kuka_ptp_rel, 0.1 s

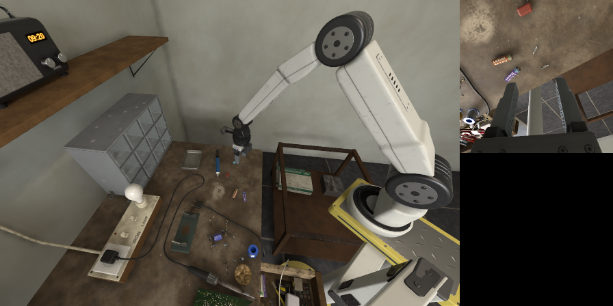R joints -13 43 104 0 34 -5, 547 97 161, -1 0 -100, 31 -95 0, 42. Camera 175 432 698, 56 -42 -72, -60 -80 0

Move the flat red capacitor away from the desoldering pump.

PTP_REL {A1 -0.36, A2 3.91, A3 -3.47, A4 -0.03, A5 -0.42, A6 -2.44}
